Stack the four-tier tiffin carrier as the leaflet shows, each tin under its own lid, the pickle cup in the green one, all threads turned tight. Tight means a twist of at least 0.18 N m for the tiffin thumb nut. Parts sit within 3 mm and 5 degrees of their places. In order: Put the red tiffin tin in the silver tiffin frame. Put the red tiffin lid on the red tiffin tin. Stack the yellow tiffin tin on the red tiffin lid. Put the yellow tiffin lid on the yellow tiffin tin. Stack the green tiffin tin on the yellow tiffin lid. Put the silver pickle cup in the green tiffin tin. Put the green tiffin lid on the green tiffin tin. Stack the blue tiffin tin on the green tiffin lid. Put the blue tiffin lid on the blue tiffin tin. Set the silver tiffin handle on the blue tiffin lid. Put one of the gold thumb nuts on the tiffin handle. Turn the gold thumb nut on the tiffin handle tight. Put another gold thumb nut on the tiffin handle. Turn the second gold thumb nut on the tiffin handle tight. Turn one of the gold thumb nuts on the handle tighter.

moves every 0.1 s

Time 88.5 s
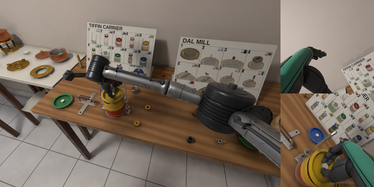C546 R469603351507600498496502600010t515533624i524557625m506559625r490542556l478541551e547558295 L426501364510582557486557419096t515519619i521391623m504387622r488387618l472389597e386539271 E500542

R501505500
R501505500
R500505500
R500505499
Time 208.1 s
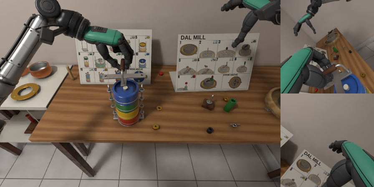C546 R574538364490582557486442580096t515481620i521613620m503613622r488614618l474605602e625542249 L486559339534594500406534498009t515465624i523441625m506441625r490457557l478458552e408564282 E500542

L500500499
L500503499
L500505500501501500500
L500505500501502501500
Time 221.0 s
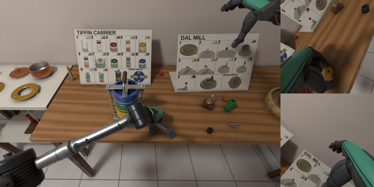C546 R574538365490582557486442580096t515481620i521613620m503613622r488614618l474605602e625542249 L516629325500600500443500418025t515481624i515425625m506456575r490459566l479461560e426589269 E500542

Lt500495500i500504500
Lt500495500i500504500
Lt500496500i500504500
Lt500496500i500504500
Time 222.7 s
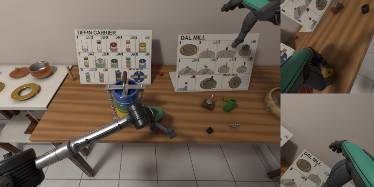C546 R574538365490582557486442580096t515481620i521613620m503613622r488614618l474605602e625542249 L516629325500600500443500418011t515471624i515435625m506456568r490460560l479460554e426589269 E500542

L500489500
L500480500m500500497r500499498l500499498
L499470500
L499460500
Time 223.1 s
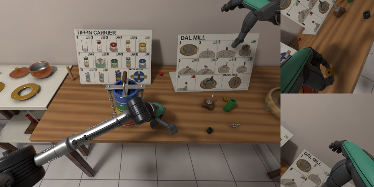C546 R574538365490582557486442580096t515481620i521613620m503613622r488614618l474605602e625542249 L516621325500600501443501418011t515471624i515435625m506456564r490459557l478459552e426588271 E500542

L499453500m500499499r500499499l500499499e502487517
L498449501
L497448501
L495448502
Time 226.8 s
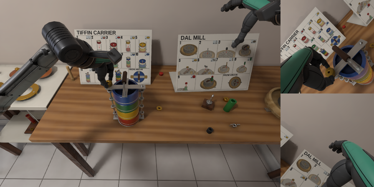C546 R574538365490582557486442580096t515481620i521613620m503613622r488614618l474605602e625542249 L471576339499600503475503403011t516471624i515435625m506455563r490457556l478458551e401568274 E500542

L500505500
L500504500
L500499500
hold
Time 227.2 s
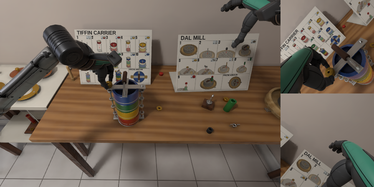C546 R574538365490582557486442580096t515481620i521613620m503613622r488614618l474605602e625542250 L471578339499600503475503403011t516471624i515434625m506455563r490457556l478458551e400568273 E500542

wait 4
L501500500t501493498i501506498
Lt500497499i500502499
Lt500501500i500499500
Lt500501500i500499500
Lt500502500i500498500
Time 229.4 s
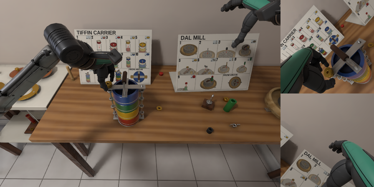C546 R574538365490582557486442580096t515481620i521613620m503613622r488614618l474605602e625542249 L471578339500600500475501403021t515478624i515429625m507456574r490460566l478461560e401568274 E500542

Lr500501501
Rl499503498
Rt514508503i501504498m501502499
Rt544534501i503514492m501512498r499505498
Rt559567486i504520487m500522493r498514494l496506496
Rt542589465i504521484m500531485r496520490l491514489
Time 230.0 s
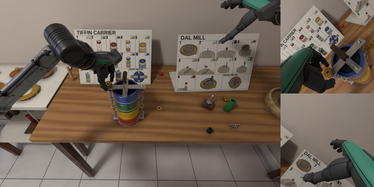C546 R574538365490582557486442581096t548502623i523623615m504622620r487617616l473606601e625542249 L471578339500600500475501403021t515478624i515429625m507456574r490460566l478461560e401568274 E500542

Rt496589455i503513489m500525485r496522484l489516485
Rm500515488r497512491l491510490
Rt479524488i501503496m500505495r499507494
Rt493503500i497493506m500496504r500501499
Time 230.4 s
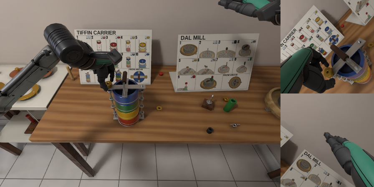C546 R574538365490582557486442580030t560601576i526640601m504652603r483641601l461620589e625542249 L471578339500600500475501403021t515478624i515429625m507456574r490460566l478461560e401568274 E500542

Rt497488509i491466523m499462522r501482512l500495504
Rt490474512i490432527m500413511r504431516l504463517
Rt479462508i495425515m502406472r506405482l513429501
Rt468456495i500445501m503439453r506427454l515429468
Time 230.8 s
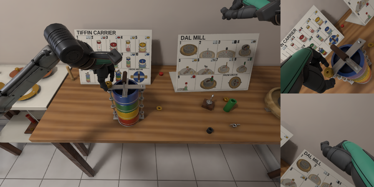C546 R574538365490582557486442581000t547577588i516575629m504564613r487569614l470578605e625542249 L471578339500600500475501403021t515478624i515429625m507456574r490460566l478461560e401568274 E500542

Rm502480466r503471456l507461458
Rl505491471
Rt495497498i500497499m500499494r500499493l503500490
R499500500t498498499i500497499m500500495r500500495l501500496
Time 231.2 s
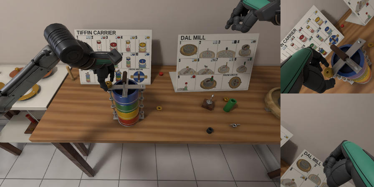C546 R574538365490582557486442580000t523546581i517550625m506544578r490540570l477538562e625542249 L471578339500600500475501403021t515478624i515429625m507456574r490460566l478461560e401568274 E500542

R494503498499499500500t498498499
R486506495499497499500
R474511491498494499500
R464516488497492498500
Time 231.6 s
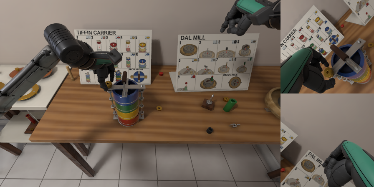C546 R568541363488583555482444581000t521544580i517548625m506544574r490540566l478538560e624543250 L471578339500600500475501403021t515478624i515429625m507456574r490460566l478461560e401568274 E500542

R459519487496490498500
R457519487496490498500
R456519486496490498500
R456520485496490498500
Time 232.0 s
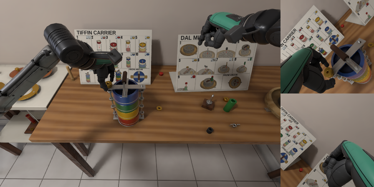C546 R550549357484586548468449580000t521544580i517548625m506544574r490540566l478538560e621548256 L471578339500600500475501403021t515478624i515429625m507456574r490460566l478461560e401568274 E500542

R456520485496490498500
R456520486496489498500
R456519486496489498500
R456519486496490498500e484511519
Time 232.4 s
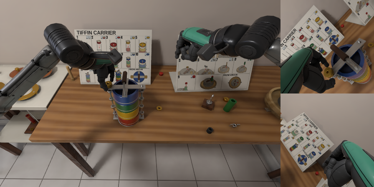C546 R531558350480589540455455577000t521544580i517548625m506544574r490540566l478538560e615554263 L471578339500600501475501403021t515478624i515429625m507456574r490460566l478461560e401568274 E500542

R456520486496490498500
R456519486496490499500
R457520486496490499500
R458519486496490498500
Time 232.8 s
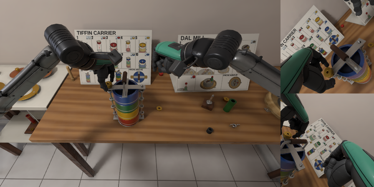C546 R512567344477592531442461572000t521544580i517548625m506544574r490540566l478538560e607560271 L471578339500600500475501403021t515478624i515429625m507456574r490460566l478461560e401568274 E500542

R462517487497492498500
R469514490498493499500
R479509493498495499500
R488505495499497500500
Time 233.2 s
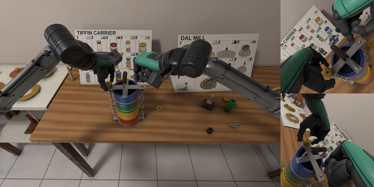C546 R499573340476594525434466567000t521544580i517548625m506544574r490540566l478538560e599564277 L471578339500600500475501403021t515478624i515429625m507456574r490460566l478461560e401568274 E500542

R494502498
hold
hold
hold
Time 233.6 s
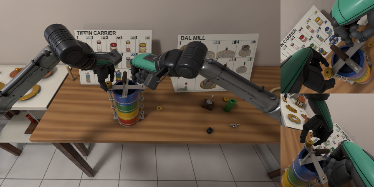C546 R497574339476594525434465566000t521544580i517548625m506544574r490540566l478538560e598564277 L471578339500600501475501403021t515478624i515429625m507456574r490460566l478461560e401568274 E500542

R503505499
R504510499
R503512499
R501510500
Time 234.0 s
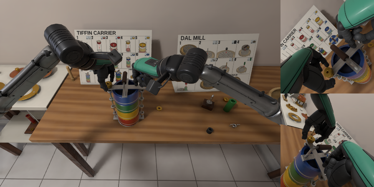C546 R498578339476594525434465566000t521544580i517548625m506544574r490540566l478538560e599566276 L471578339500600500475501403021t515478624i515429625m507456574r490460566l478461560e401568274 E500542

R500506500
hold
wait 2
R500501499
R500504500
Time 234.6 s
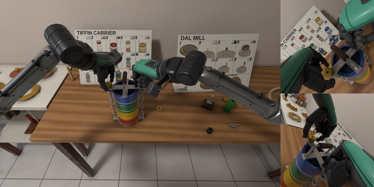C546 R498579339476594525434465566000t521544580i517548625m506544574r490540566l478538560e599566275 L471578339500600500475501403021t515478624i515429625m507456574r490460566l478461560e401568274 E500542

R500506500
R501508500i500499500
R500509500499500499500
R500509501
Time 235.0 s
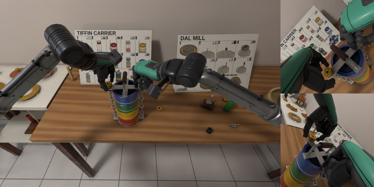C546 R498580339475593525434464566000t521544580i517549625m506544574r490540566l478538560e599567275 L471578339500600501475501403021t515478624i515429625m507456574r490460566l478461560e401568274 E500542

R500510501
hold
L500500501
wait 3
L500500502
L499500502
L499500502
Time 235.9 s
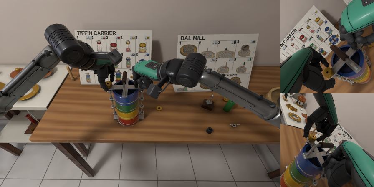C546 R498580339475593525434464566000t521544580i517548625m506544574r490540566l478538560e599567275 L471578339500600501475501403021t515478624i515429625m507456574r490460566l478461560e401568274 E500542

hold
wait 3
L500501502
hold
hold
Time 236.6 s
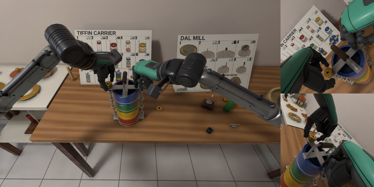C546 R498580339475593525434464566000t521544580i517548625m506544574r490540566l478538560e599567275 L471578340500600501475501403021t515478624i515429625m507456574r490460566l478461560e401568274 E500542

hold
Lt500495500i500504500
hold
Lt500495500i500504500
Lt500496500i500504500
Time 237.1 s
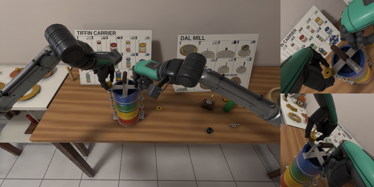C546 R498580339475593525434464566000t521544580i517548625m506544574r490540566l478538560e599567275 L471578340500600501475501403013t515472624i515432625m507456574r490460566l478461560e401568274 E500542

Lt500496500i500504500
Lt500496500i500499500
Lt500498499i500503499
Lt500494498i501508498m500500497r500500498l501500498
R500511501 Lt500493498i501509498r500500497
Ri500498499 Lm500500497r500500497l501500497
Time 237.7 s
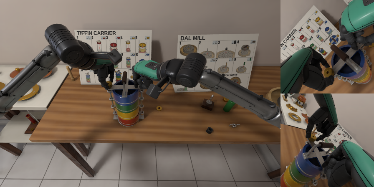C546 R498580339475593525434464566000t521544580i517548625m506544574r490540566l478538560e599567275 L471578340500600501475501403011t515470624i515434625m507456571r490460563l479461557e401568274 E500542

Lt501492498m500500497r500500497
Ri500499500 Lm500500497r500500497l501500497
Ri500499499 Lm500500497r500500497
hold
Ri500500499 Li501508498m500500497r500499497l500500498
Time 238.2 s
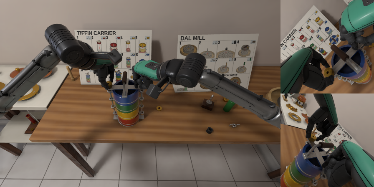C546 R498580339475593525434464566000t521544580i517547624m506544574r490540566l478538560e599567275 L471578339500600501475501403011t515470624i515434625m507456568r490460560l479461554e401568274 E500542

Ri500501500
Lm500500497r500499498l500499498
hold
Ri500502500 Lm500499498r500499499l500499499
Ri500503501
hold
Ri499504501 Lm500500499r499499499l500499499
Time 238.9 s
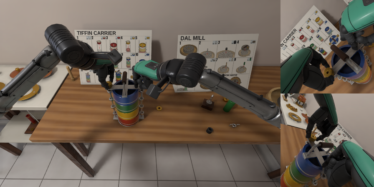C546 R498580339475593525434464566000t521544580i517548625m506544574r490540566l478538560e599567275 L471578340500600501475501403011t515470624i515434625m507455563r490459557l479459552e401568274 E500542

hold
Lt501496499i501504499m500500501r500501501l500501501
R500510501i499504501 Lt500504500i500496500m500500503r501501503l501501502
Lt500505500i500495500m500500504r501501503l501501503
R500511501i499505501 Lt501504500i499496500r500500503
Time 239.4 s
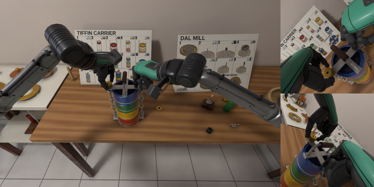C546 R498580339475593525434464566000t521544580i517549625m506544574r490540566l478538560e599567275 L471578340500600501475501403017t515474624i515430625m507455566r491459559l479460554e401568274 E500542

Lm500500502l500500502
Ri499505501 Lm500500502r500500502
Ri499505501 Lt501499500i500501500l500500501
Lt501495499i501505499
Ri499506501 Lt500489499i501511499m500500501r500500501l501501501
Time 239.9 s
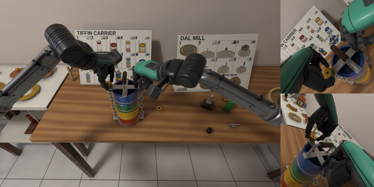C546 R498580339475593525434464566000t521544580i517549625m506544574r490540566l478538560e599567275 L471578340500600501475501403014t517472624i515432625m507455568r491459562l479460556e401568274 E500542

Lt500487498i501513498
Lt498490498i502511498
Ri499506501 Lt497490498m500500501r500500501l500500501
Ri499506501 Lt496490497i503511497
Lt496489497i504511497
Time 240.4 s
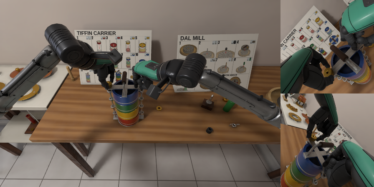C546 R498580339475593525434464566000t521544580i517550625m506544574r490540566l478538560e599567275 L471578339500600501475501403010t514469624i517435625m507455569r491459563l479461557e401568274 E500542

Ri499506501 Lt495488497i505511497
Ri499506501 Lt495487498i505511497
Ri499506501 Lt495486498i504511497
Ri499506501 Lt496486498i502511498
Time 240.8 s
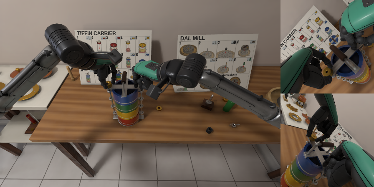C546 R498580339475593526434464566000t521544580i517551625m506544574r490540566l478538560e599567275 L471578339500600501475501403004t507467625i525441624m507455570r491459563l479461557e401568275 E500542

Lt498486498
Lt494498499i504498501
Lt494501499i506494501
hold
